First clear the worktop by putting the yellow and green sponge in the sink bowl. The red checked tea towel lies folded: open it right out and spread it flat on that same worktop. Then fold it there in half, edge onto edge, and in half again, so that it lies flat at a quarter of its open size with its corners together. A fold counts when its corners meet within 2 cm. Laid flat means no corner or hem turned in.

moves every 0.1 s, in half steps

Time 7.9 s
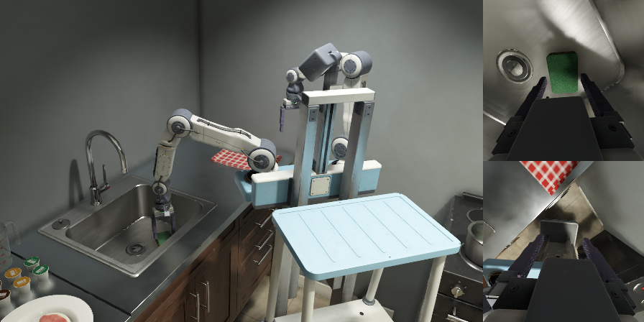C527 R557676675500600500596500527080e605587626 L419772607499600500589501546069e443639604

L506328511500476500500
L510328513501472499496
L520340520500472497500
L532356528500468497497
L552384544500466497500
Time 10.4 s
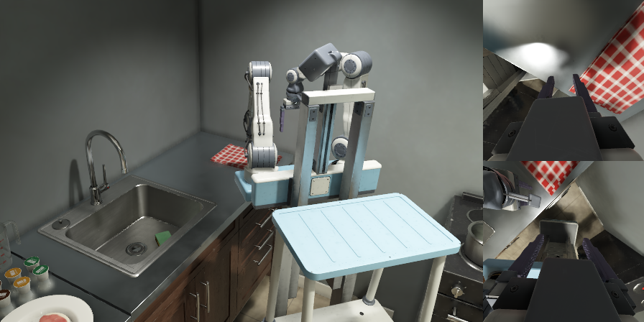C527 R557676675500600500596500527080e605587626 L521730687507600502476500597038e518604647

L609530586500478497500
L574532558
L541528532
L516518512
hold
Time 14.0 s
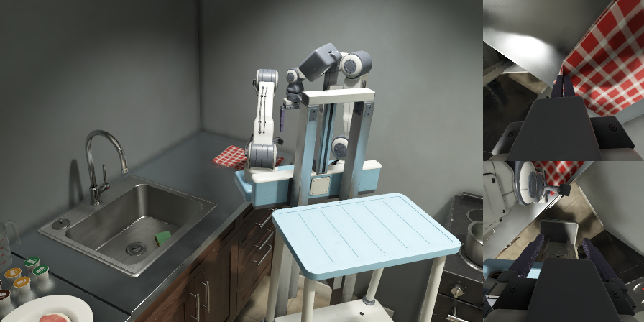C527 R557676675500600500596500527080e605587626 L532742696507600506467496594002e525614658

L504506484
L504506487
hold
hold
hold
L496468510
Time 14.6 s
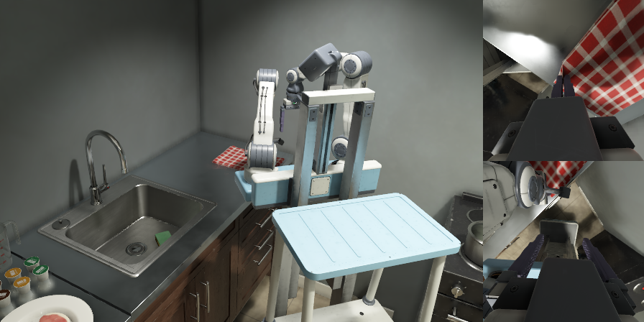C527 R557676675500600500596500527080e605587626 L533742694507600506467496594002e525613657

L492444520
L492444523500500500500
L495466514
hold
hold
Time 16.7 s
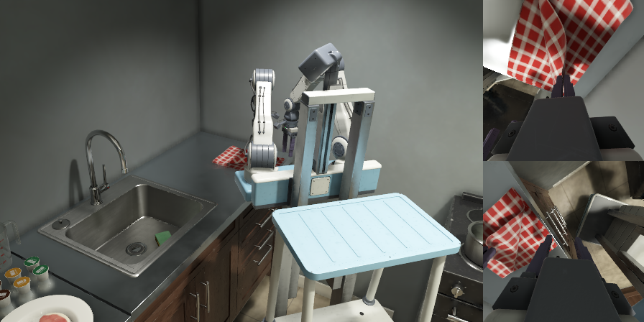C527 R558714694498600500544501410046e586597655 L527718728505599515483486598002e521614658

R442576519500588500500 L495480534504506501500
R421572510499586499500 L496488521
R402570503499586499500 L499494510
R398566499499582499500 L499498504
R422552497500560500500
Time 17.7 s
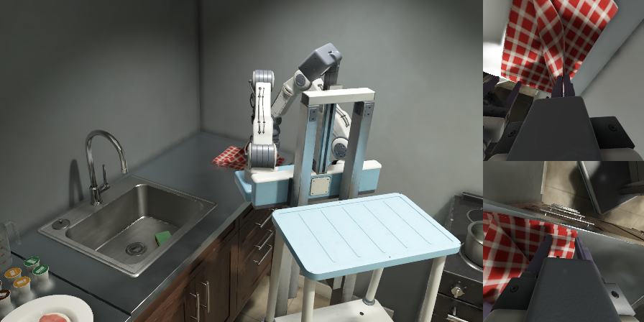C527 R537735697499600500467500406046e568612665 L526715733505598517486484598002e521615659

hold
hold
R493526502
R486550503500498500500
R486552503
R490534502
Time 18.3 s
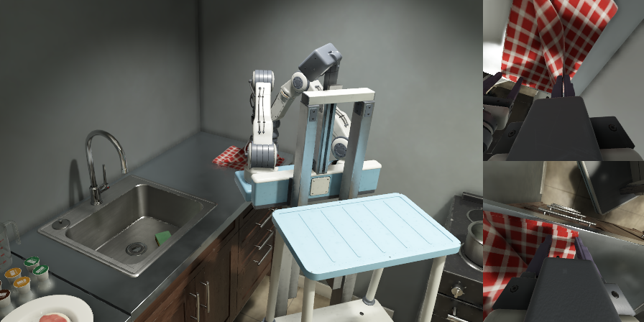C527 R536739697500600500467500406046e565616668 L526715733505598517486484598002e521615659

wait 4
R500502500
hold
R500504500
R500504500500500500490
R500504500500500500490
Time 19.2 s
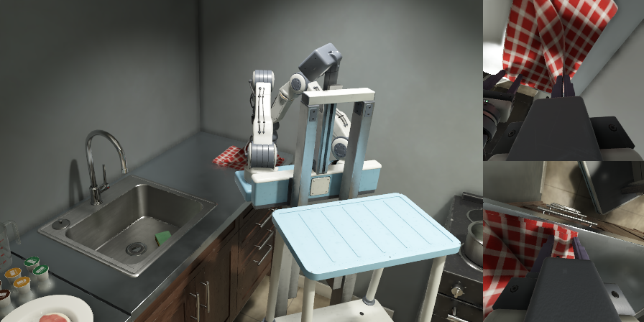C527 R535742697500600500467500405036e564618668 L526715733505598517486484598002e521615659

hold
R500506500500500500504
R500506500500500500497
R500504500
hold
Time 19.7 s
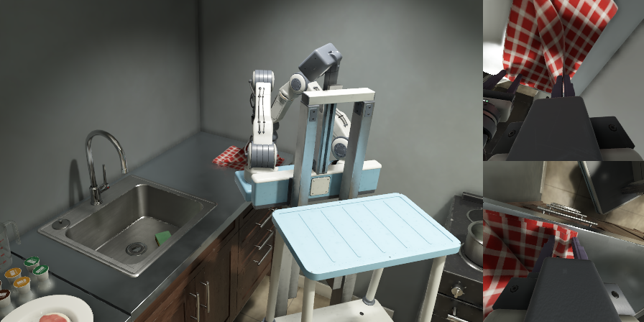C527 R535742697500600500467500405034e564618668 L526715733505598517486484598002e521615659

hold
R501506499500500500492
hold
R501504499500500500494
hold
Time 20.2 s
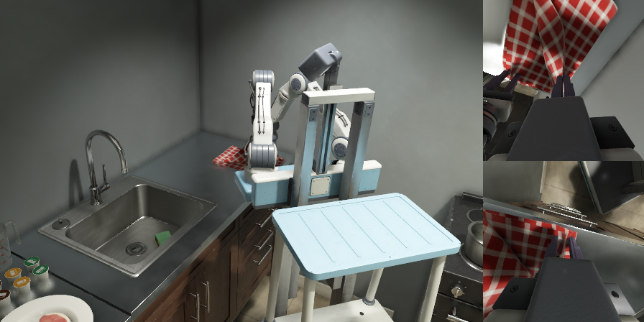C527 R535742697499600500467500405021e564618668 L526715733505598517486484598002e521615659

R503504500500500500494
hold
R501506501500500500494
hold
R500504500500500500496
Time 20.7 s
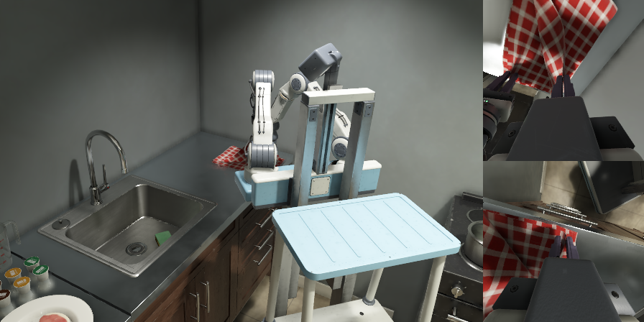C527 R535742697499600500468500405004e564618668 L526715733505598517486484598002e521615659

hold
R501506499
hold
hold
R501504499
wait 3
R500506500
R500506500500500500495
hold
hold
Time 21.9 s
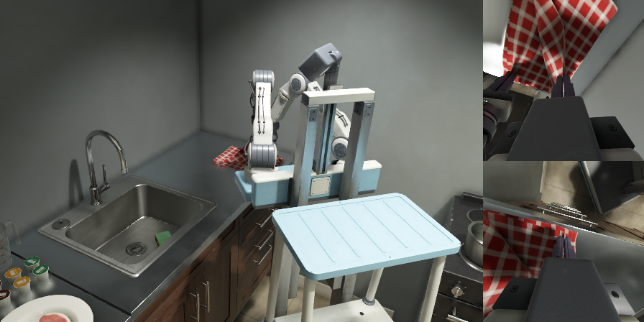C527 R535742697499600500467500405002e564618668 L526715733505598517486484598002e521615659

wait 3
R501484501
R503462503501494499500 L499496504501502501500
R504440510506478500500 L490484513507506504500
R505426518507460501500 L482468524511510508500
R505420530511438503500 L472452537519514512500
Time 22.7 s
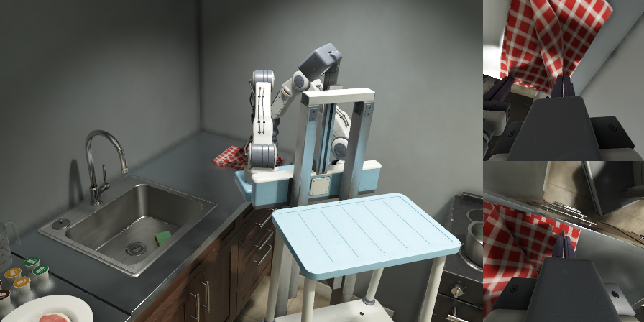C527 R535735698499600502476502403002e567613665 L525713735504598519489482598002e521615659

R506418537516424501500 L465440547523516517500
R506416542517414500500 L463432553526518519500
R506414542520410497500 L460430553526520522500
R506414545521408495500 L458430554524520524500
R506414545523408494500 L458430554524518524500
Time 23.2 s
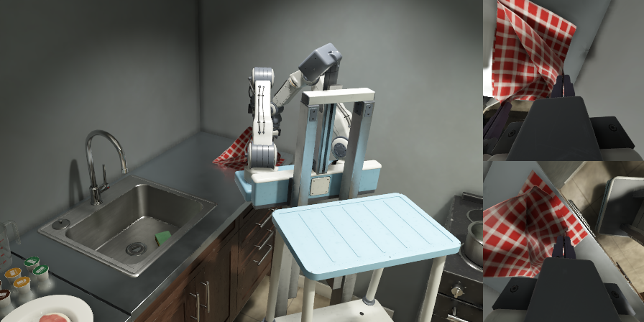C527 R536721705495599511525511404002e575604660 L518702744496594532502468595002e520611656

R506416545521408493500 L460430556524518524500
R506416545522408491500 L460430556524518524500
R506416545524408490500 L460428556523518525500
R506414545527408487500 L460428556523518525500
R508414547527410484500 L458428557523518528500
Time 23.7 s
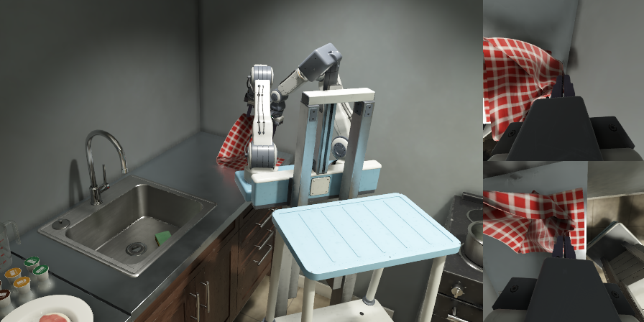C527 R538702715490597523580522444002e582598654 L510687755486586549522454586002e519610654

R508412547528412480500 L458428557524518529500
R509408551528414477500 L457426559526516531500
R509404554529416473500 L456426560527516529500
R512400559528420468500 L451422564529516531500
R512396562528422466500 L450422566530516532500
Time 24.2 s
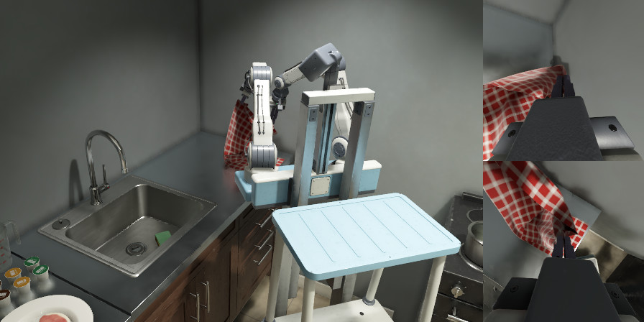C527 R539684725488593534599513501002e588595650 L501673767476572565541447574002e518610654

R514392566529424461500 L449418570533516535500
R517388569529428459500 L447416572536516538500
R518382573529430453500 L445412574537516539500
R518380579529434450500 L443410576539514540500
R520376583527436446500 L443408579540514542500
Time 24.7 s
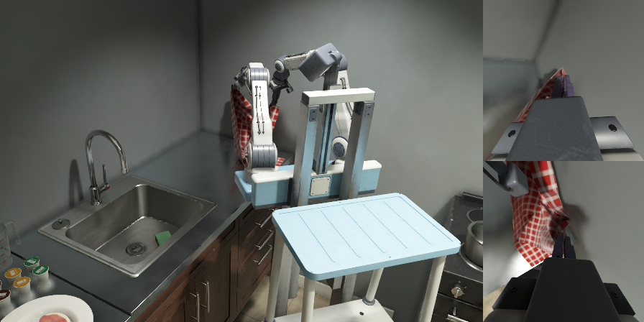C527 R542662739494588547586481548002e589595650 L490656781469548582561444556002e515613657

R521374585526438444500 L442406580542512543500
R523372586523440442500 L440406582542510543500
R521372585523442439500 L442406583543508545500
R521376582522446440500 L443408581540506545500
R520382577520450442500 L447414577539504543500
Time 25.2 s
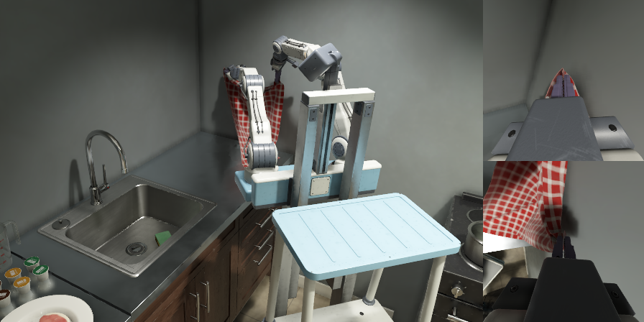C527 R546637755505580560546445570002e585599657 L478639797465514593580452537002e510623665

R516408561516462454500 L460432559530502532500
R510444538 L475458534519502521500
hold
L499490504504500504500
hold
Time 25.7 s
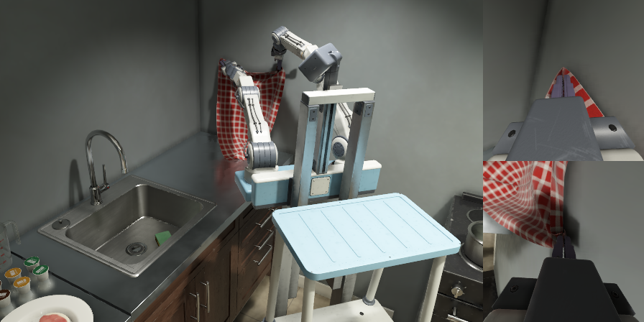C527 R548626763509574567523433571002e581604663 L473630804466497594586460530002e507636672

hold
L500498500
hold
R500494500499500499500e499498501 L500494500
R500484500e499486501 L500484500e500484500
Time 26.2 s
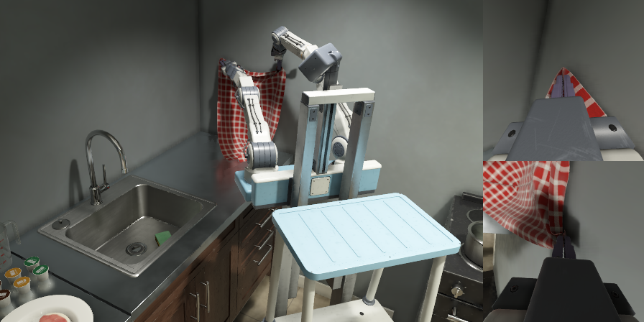C527 R548626763509574567523433571002e581604663 L473630804465497594586460530002e507636672

R500468500e499472501 L500470500e500470500
R499454499e500456500 L500454500e500456500
R499440499e499448501 L500440500e500448500
R500428500e496446504 L500426500e499444501
R500430500e497442503 L500428500e499442501
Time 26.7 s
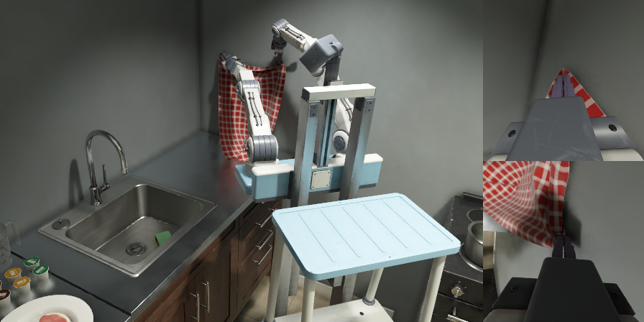C527 R548617763510574566522433571002e580596664 L473621804465497594586460530002e507628672

R500432500e499440501 L500432500e499442501
R500438500e501438499 L500438500e500442500
R500438500e501438499 L500438500e500442500
R500440500e501438499 L500440500e500440500
R500436500e501438499 L500438500e500440500
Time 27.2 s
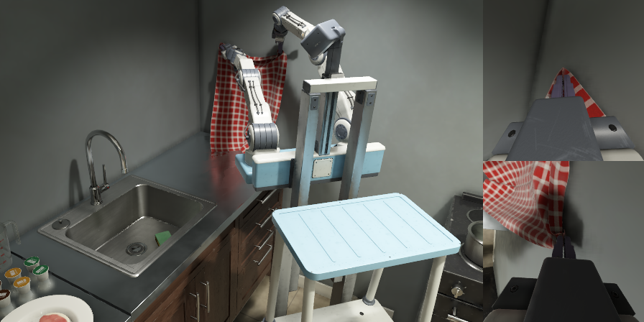C527 R548604763510574566522433571002e580584664 L473608804465497594586460531002e507616672

R500438500e501438499 L500438500e500440500
R501438499e501438499 L500436500e500440500
R501440499e501440499 L500438500e500442500
R500440500e501440499 L500440500e500442500
R500440500e501440499 L500440500e500442500
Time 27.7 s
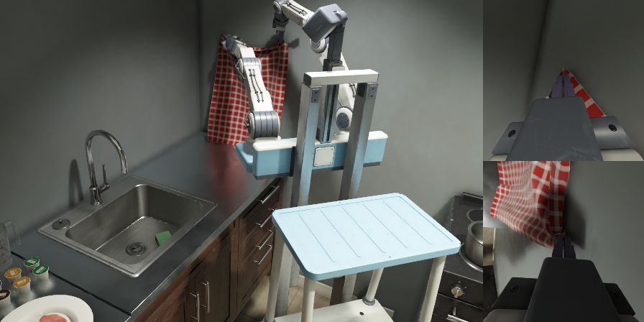C527 R548592763510574566522434571002e580572664 L473596804465497594586460530002e507604672

R500442500e501438499 L500442500e500442500
R500448500e504436496 L500448500e500440500
R500458500e504440493 L500460500e500446500
R500474500 L500474500
hold
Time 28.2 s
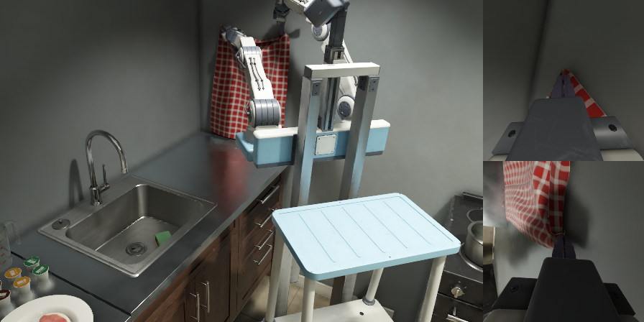C527 R548583763510574566522433571002e581561664 L473587804465497594586460530002e507593672

hold
hold
hold
hold
hold
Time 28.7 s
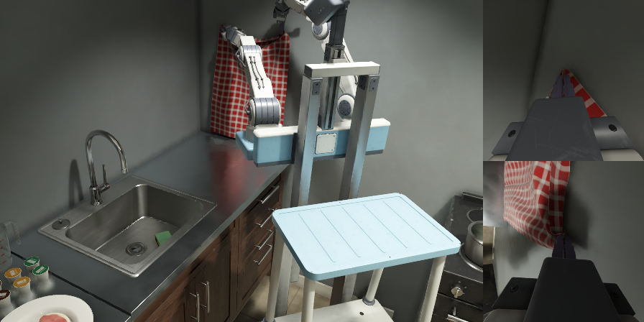C527 R548582763510574566522434571002e581560664 L473586804465497594586460530002e507593672

hold
hold
hold
hold
hold
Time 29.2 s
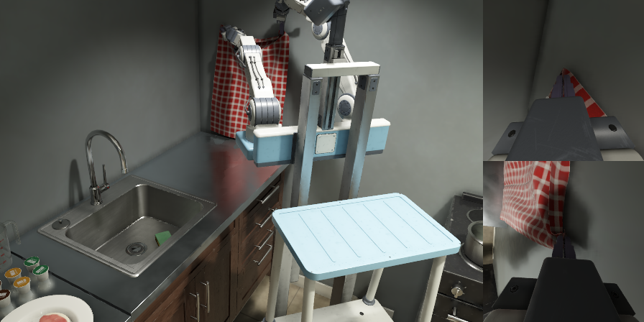C527 R548582763510574566522434571002e581560664 L473586804465497594586460530002e507593672

hold
hold
hold
hold
hold
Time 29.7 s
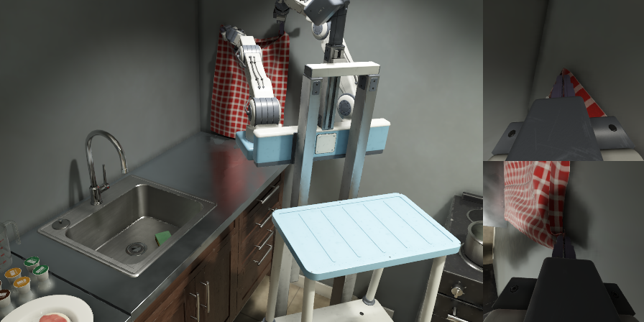C527 R548582763510574566522434571002e581560664 L473586804465497594586460530002e507593672

hold
hold
hold
hold
hold
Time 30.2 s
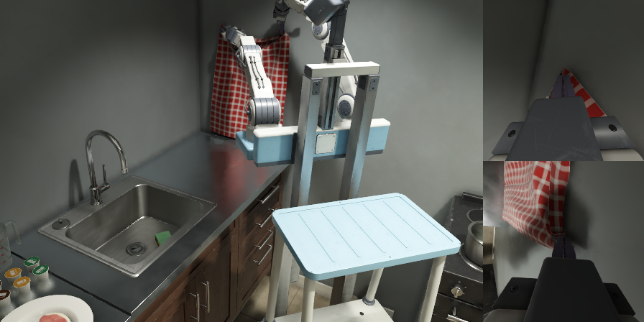C527 R548582763510574566522434571002e581560664 L473586804465497594586460530002e507593672

hold
hold
hold
hold
R497520497487482490500 L499526499489498509500
R494540494476466482500 L497552497479496516500
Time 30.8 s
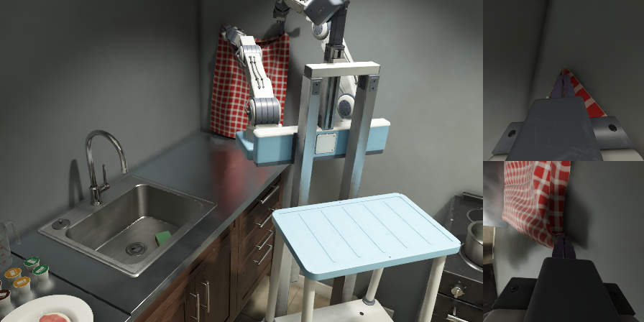C527 R548582763509575566521434572002e581560664 L473587804465497594587461531002e507593672

R491562489464454476500 L493576490466496517500
R487570482461450477500 L490584485459498516500
R485566475463458484500 L487574476459500508500
R485558472469468489500 L485562472460500503500
R484552471472476495500 L484554471463500498500
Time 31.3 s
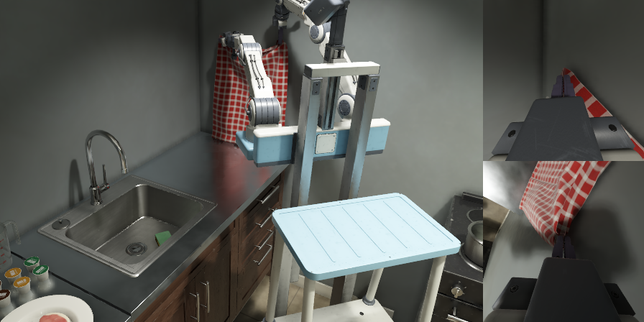C527 R546594760504586550492450586002e579566670 L471600802463514592589476539002e507590671

R484550468476478496500 L484550468463502495500
R475564454473478496500 L475564454456504491500
R466582434469476495500 L468582435447506488500
R456598416467476493500 L459596419443506487500
R449606403469476492500 L455604406442508485500
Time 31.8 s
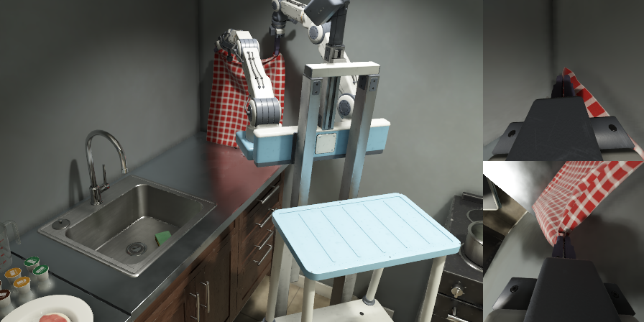C527 R542606752501594533476468592002e579566670 L466612793465541584588484545002e503585667

R448610399470476491500 L452606400442508485500
R445612396470478491500 L449608398440508484500
R445612396470478493500 L446606398442508485500
R445612396472478495500 L446606398445508485500
R445606393474478495500 L443602395452508487500
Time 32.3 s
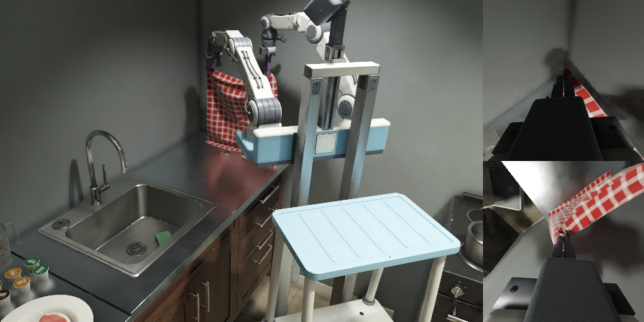C527 R530630730502599512459490591002e574564665 L455635772476576560589493545002e495585665

R445602391479478496500 L442600393457508489500
R443598389483480497500 L439594391465506491500
R443596389484480499500 L439592391470506493500
R442594388487480499500 L440590389473506493500
R442594388489480500500 L439590391474508495500
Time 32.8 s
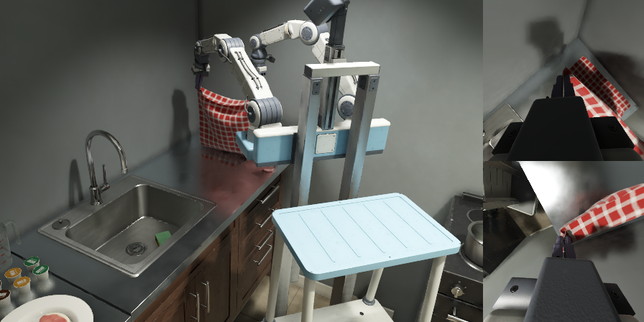C527 R519650709504600501447502584002e568565661 L443654751483590541591498542002e487584661

R442594388489480500500 L439590388474508495500
R442594388489480500500 L439590388474506495500
R440594389489480500500 L439590388474506495500
R440594389487482502500 L438590389474506495500
R440596389487482502500 L438590389474508495500
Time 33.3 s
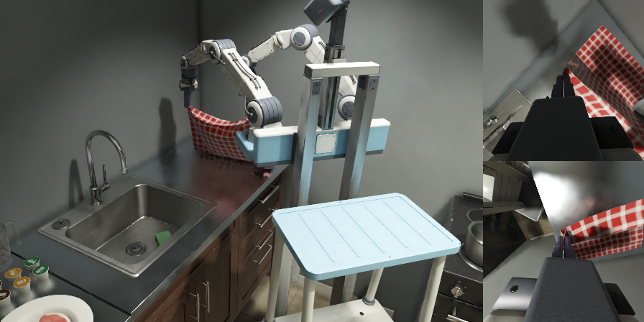C527 R507668687504600494436508576002e558570656 L431672729489596526593501537002e478586656

R442596388487482502500 L439590391474508492500
R442594388487480502500 L439590391474508492500
R443590392489480503500 L442586393476506493500
R456568419 L455564420482504496500
R475540451496492501500 L475538451
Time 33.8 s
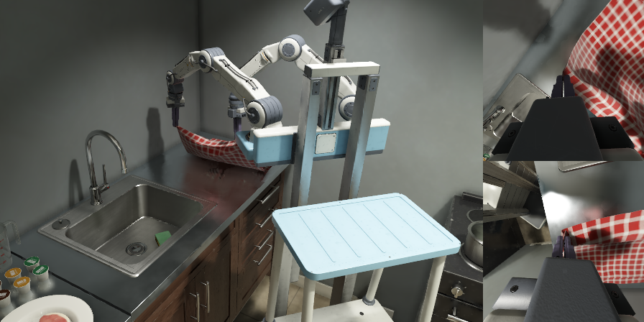C527 R496687666505599487427513567002e546580650 L420689709494599510595502533002e468594653

hold
hold
hold
hold
hold
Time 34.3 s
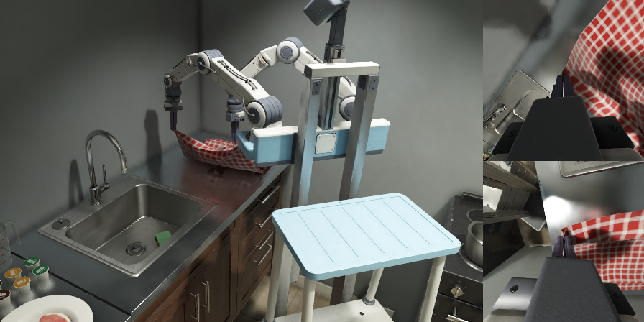C527 R494689663505599486426513566002e545581650 L418691706495600508595502532002e467595653

R501500501 L500500500
R501508501e500508500 L500508500e499510499
R500522500e500522500 L500522500e499524499
R500540500e500540500 L500540500e499542499
R500556500e499556501 L500556500e499556501
R500570500e496566501 L500570500e499566501
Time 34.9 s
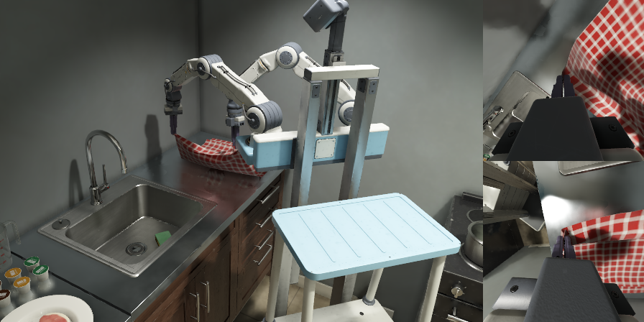C527 R495694663505599486426513566002e545586650 L418696706495600508595502532002e467600653

R500572500e496568501 L500572500e499568501
R500570500e497566503 L500570500e499566501
R500562500e499562501 L500562500e499562501
R500558500e500558500 L500556500e500558500
R500556500e500558500 L500556500e500558500
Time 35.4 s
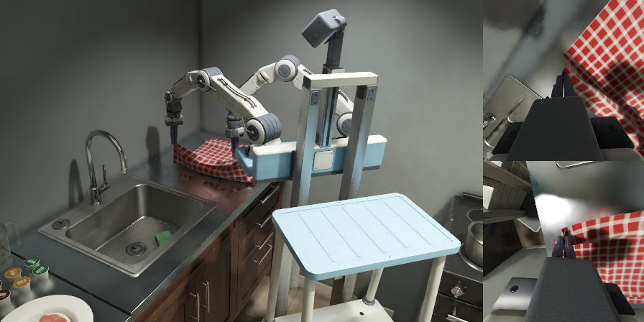C527 R494708663505599486426513566002e544599650 L418711706495600508595502532002e467613653

R501558499e500558500 L500556500e500558500
R501558499e500558500 L500558500e500558500
R501554499e500556500 L500554500e500556500
R500544500e504550499 L500544500e501552499
R500528500e504536499 L500528500e501536499
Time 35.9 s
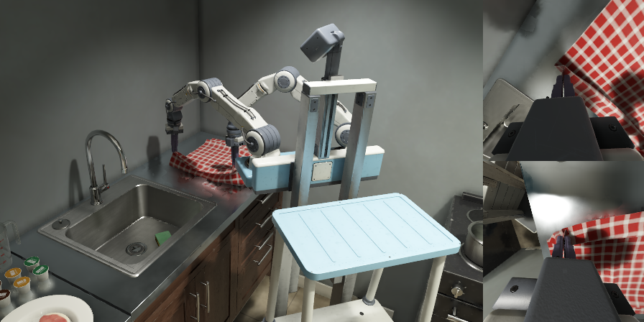C527 R495719663505599486426513566002e545610650 L418721706495600508595502532002e467624653

L500514500
hold
hold
hold
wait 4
R487512468493498502500 L484510468499502501500
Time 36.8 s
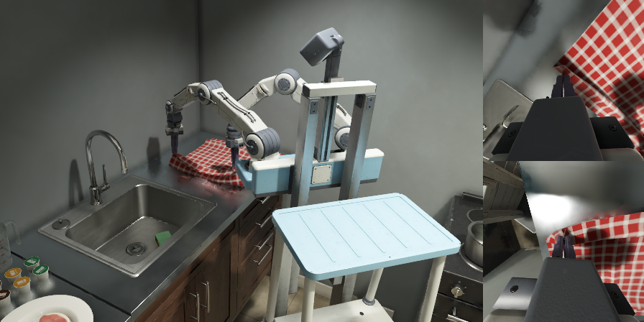C527 R494720663505599486426513566002e545612650 L418722706495600508595502532002e467626653

R472524434487496504500 L466520434494504503500
R459534404482494505500 L449530403493504504500
R453538393479492507500 L443532392492504506500
R455540392479492507500 L443534389490504507500
R453540390478492509500 L443534389490504507500
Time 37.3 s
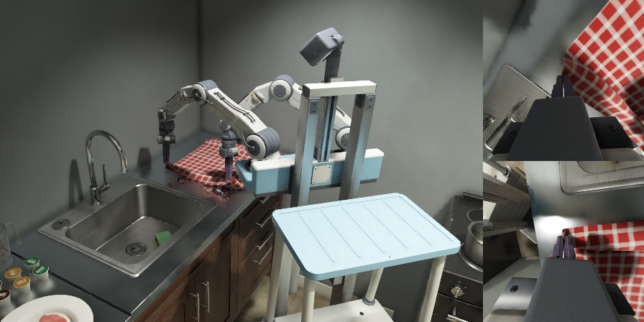C527 R488725648502597476423517561002e540617645 L410727690492600504595506530002e462625647

R453538390478492509500 L443534389490502507500
R453538390478494509500 L443534389490502507500
R453538390478494509500 L445534391490502507500
R456538396480494509500 L448532396492504506500
R468530424 L461526423
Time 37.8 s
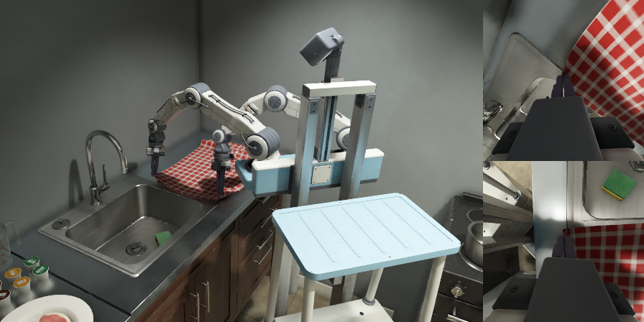C527 R478734624498592461419522554002e534626639 L398734667488599498595512527002e455625638

R481520456 L477518455497502503500
R493510482496498501500
hold
L501502499499500501500
hold
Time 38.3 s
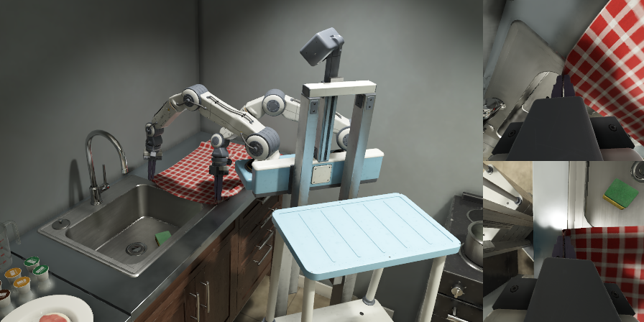C527 R476736621498591459418522553002e532630637 L396736663487599497595514527002e453626636

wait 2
L500500500
R500502500 L499502499
R503510494499500501500 L491512492
R507520487497502503500 L486522483
R510526481 L481530476
